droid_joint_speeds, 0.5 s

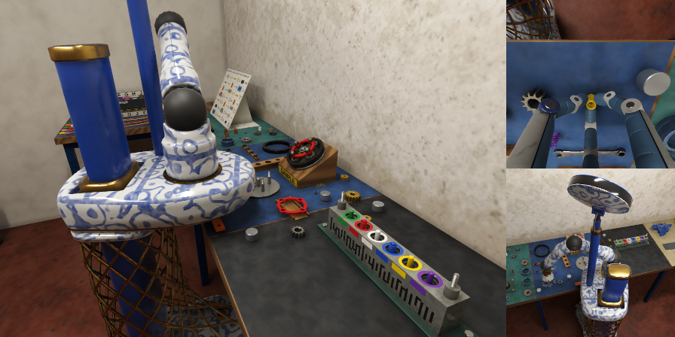R joints -105 49 -10 101 15 32 6, 0 468 23, 0 0 -100, 19 98 0, 12, tips 0 -13 146, 13 7 146, -12 7 146. Torso joints 579. Base. Camera 219 -753 509, 1 91 -41, 100 -2 -4

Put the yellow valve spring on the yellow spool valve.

[-0.01, -0.09, -0.02, 0.03, -0.02, 0.06, 0.01, 1.00, 0.000, 0.003, -0.001, -0.003, -0.002, -0.002, 0.003, -0.002, -0.002, 0.000, 0.000, 0.000, 0.000]
